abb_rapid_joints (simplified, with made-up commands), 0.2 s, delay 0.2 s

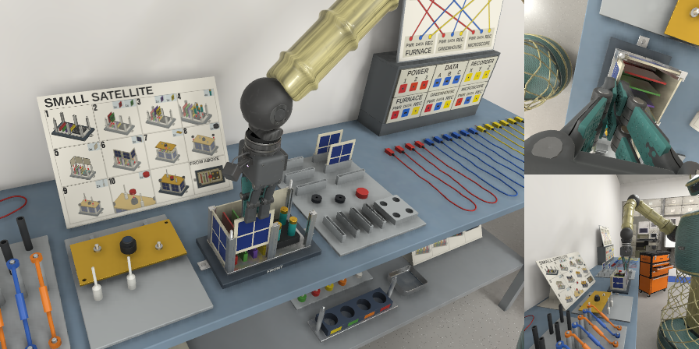R joints 128 12 42 108 -56 -49 3, 673 20 969, 0 0 -100, 89 -46 0, 2. Torso joints 657. Camera 333 580 1518, 42 -70 -57, -82 -56 9
MoveAbsJ [128.3,12.3,41.8,107.8,-55.6,-48.9,2.7], v10, fine, tool0;
g_MoveTo 2.1;
Set_torso [656.8];

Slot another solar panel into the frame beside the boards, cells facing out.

MoveAbsJ [125.6,10.7,39.8,107.9,-58.8,-45.0,5.0], v100, fine, tool0;
g_MoveTo 0.0;
